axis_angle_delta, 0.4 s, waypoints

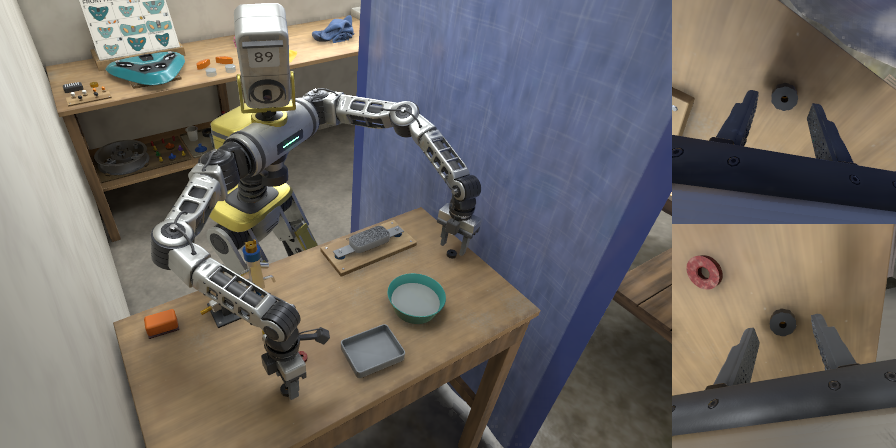R 462 -491 862, 0 -1 -100, 90 -44 1, 56. L 594 134 862, 0 0 -100, 99 -14 0, 53. Base. Camera 870 -921 1801, -42 64 -64, 83 55 1

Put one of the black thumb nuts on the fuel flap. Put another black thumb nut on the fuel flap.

right position: -0.2 -0.1 -2.4
left position: 0.1 0.0 -2.5
base: 0.0 0.0 0.0
